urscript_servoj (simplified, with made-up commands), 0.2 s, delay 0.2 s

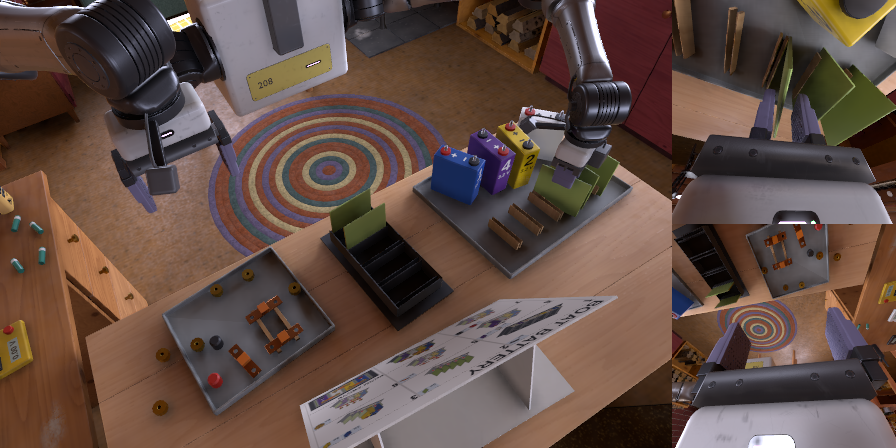R joints 142 39 -124 80 -53 99 -148, 526 -303 426, 0 0 -100, 0 -100 0, 94. L joints 105 47 -118 81 -77 75 -131, 601 355 105, 0 0 -100, -33 94 0, 24. Torso joints 479. Base. Camera 954 -295 799, -57 23 -79, 48 87 -10
right: servoj([2.4746, 0.6861, -2.1684, 1.4044, -0.9308, 1.7359, -2.5787])
right: rq_move(0)
left: servoj([1.8294, 0.8131, -2.0573, 1.4124, -1.3418, 1.3128, -2.2810])
left: rq_move(191)
set_torso([0.479])
set_base([0.000, 0.000, 0.0000])

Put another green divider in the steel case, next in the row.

left: servoj([1.8104, 0.8141, -2.0511, 1.4116, -1.3529, 1.3009, -2.2785])
left: rq_move(255)
set_base([0.000, 0.000, -0.0003])
